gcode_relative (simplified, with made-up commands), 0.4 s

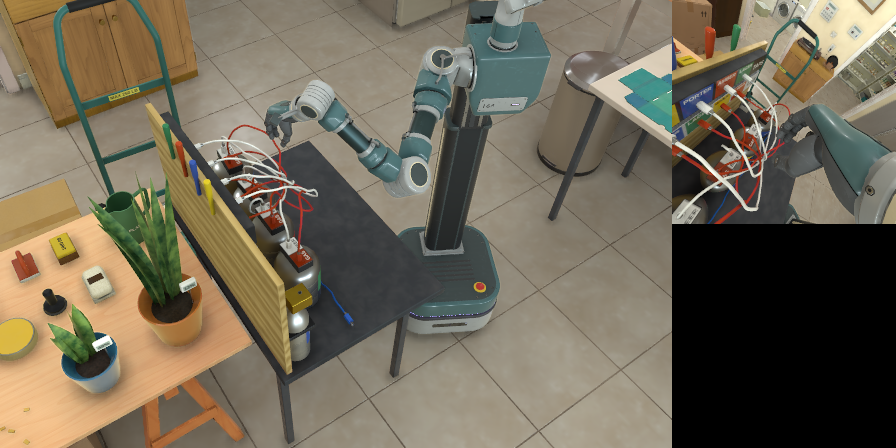R 237 -613 1167, -1 -12 -99, -81 -58 7, 23, tips 15 28 124, 23 65 125, 7 66 125, -10 40 66, -22 39 59. Base. Camera 1500 -564 2334, -64 5 -77, 7 100 1

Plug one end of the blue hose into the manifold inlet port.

G91 G1 X56.5 Y72.5 Z13.6 A-10.1 B9.2 C8.0 S22.5
